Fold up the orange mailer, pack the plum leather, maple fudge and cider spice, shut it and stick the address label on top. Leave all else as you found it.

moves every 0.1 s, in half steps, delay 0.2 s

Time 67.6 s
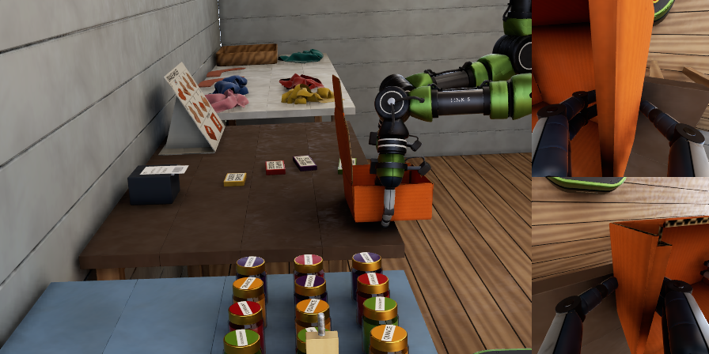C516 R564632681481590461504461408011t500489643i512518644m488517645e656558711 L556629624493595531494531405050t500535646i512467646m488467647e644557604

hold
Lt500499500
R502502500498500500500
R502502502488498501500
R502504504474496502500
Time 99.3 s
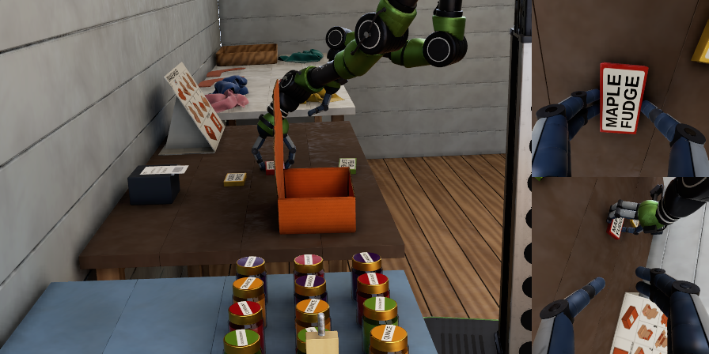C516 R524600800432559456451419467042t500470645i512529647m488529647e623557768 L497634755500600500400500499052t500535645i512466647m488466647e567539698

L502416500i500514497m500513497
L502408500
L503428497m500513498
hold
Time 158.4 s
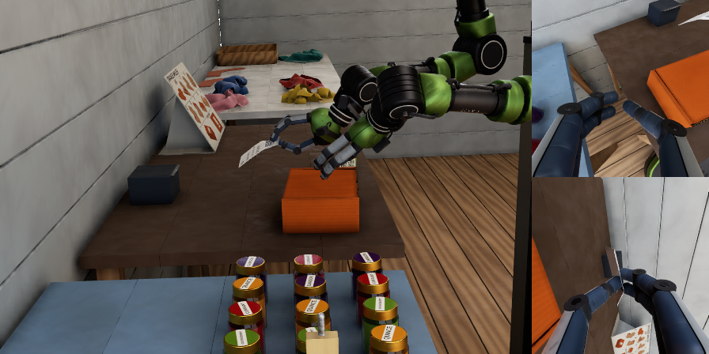C516 R503596668403525508475403499000t500495645i512507647m488508646e629554702 L522593589430566529554521581008t500512643i512489645m488487645e634558583

R651512428492500500500 L498512588454610540500i500497501m500499501
R609510446 L496512586457610538500i500497501
R564506467494500498500 L497512584457610538500
L495510581457610536500
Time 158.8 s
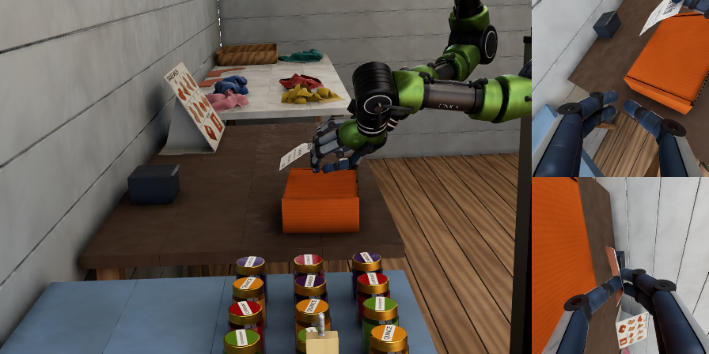C516 R527597657403523510477403500000t500495645i512507647m488508646e627550719 L522596603439561550579552533010t500514645i512487646m488486646e627557582

R512502495 L496508580458612534500
Rt500507497i500494497m500493497 L496506580458612533500
L496506580459612531500
L496506580457610528500
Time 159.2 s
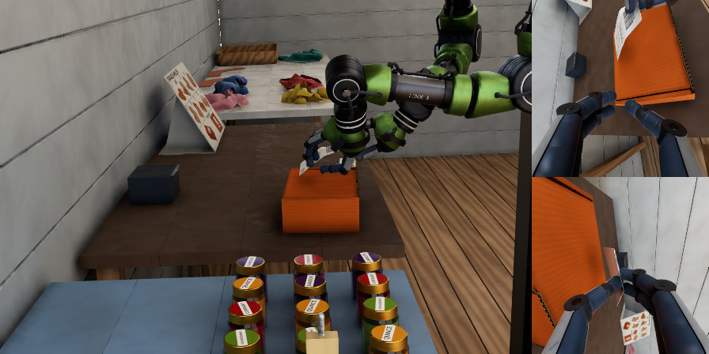C516 R535598653403524510476403502000t500495645i512507647m488508646e622550724 L521598616461565565569567474012t500515645i512486647m488486647e616556584

L494506577458610526500
L495504575458610524500
L494502571461606523500
L497498553471578517500
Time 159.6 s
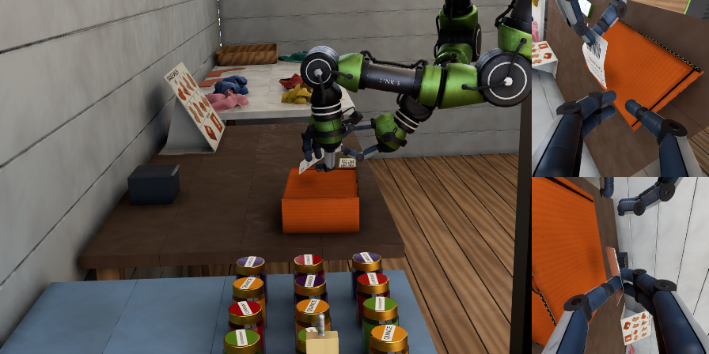C516 R535598653404524510476403502000t500495645i512507646m488508646e622550724 L520599628489576564529564429012t500515645i512486647m488486647e606553589

L498498531483546510500
L501498511493520504500
hold
L502498499
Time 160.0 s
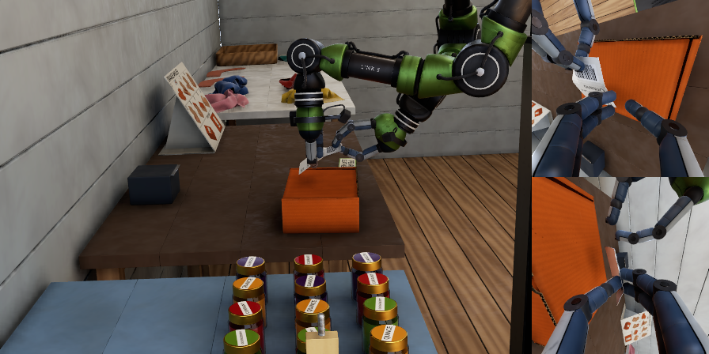C516 R535598653404524510476403502000t500495645i512507646m488508646e622550724 L519600636508586551489552415012t500515645i512486647m488486647e599549596

hold
hold
hold
R502512499499500489500
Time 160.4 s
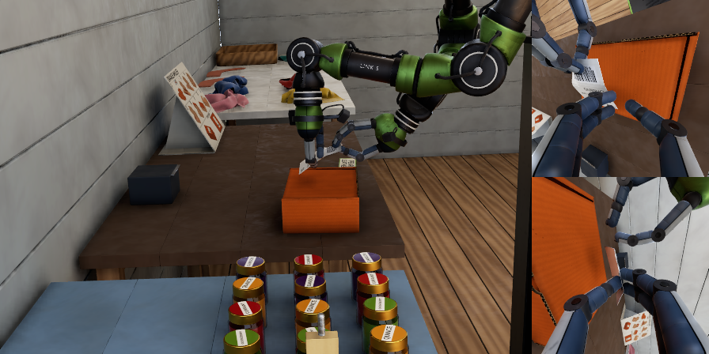C516 R535598653404524510476403502000t500495645i512507646m488508646e622550724 L519600637510587549484550415012t500515645i512486647m488486647e598549597

R505524497497500479500
R505534497495500470500
R507540498495500465500 L503500503
R506542500495500465500 L507504529
R506542500495500464500 L511510559
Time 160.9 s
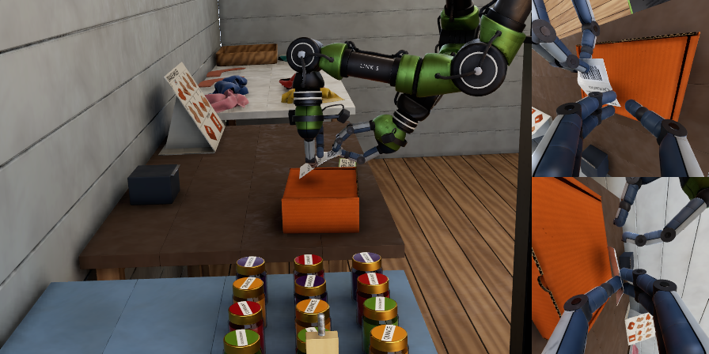C516 R535601653406532509468405503000t500495645i512507646m488508646e623550722 L519600637510587549484550415012t500515645i512486647m488486647e598549596

R504542499495502464500 L516520581
R504540499495502465500 L518532589500502500500
R504530499496500474500 L517548585
L513558576
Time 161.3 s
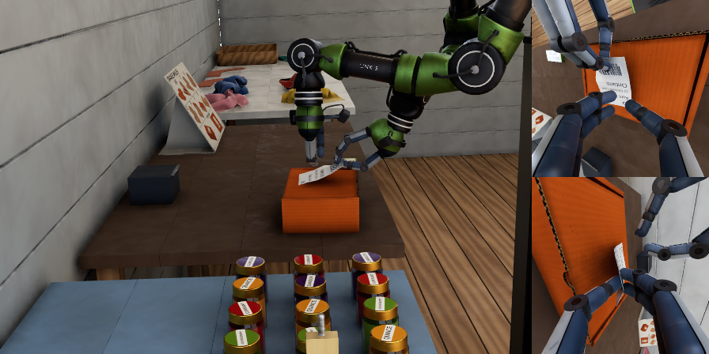C516 R536608653413549509451413505000t500495645i512507646m488508646e626551718 L520601643510587549484550415012t500515645i512486647m488486647e598548599

L509554552
L507544529
L505534512
L503526503
